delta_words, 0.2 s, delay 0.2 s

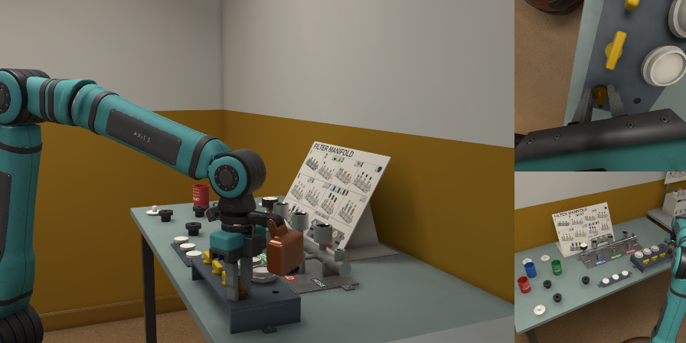R -34 379 928, 1 100 0, 63 -1 78, 27. Camera 439, 0 16 99, 100 0 0

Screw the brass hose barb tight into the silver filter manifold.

R right 21 up 47 away 19 tipaway 0 close 8
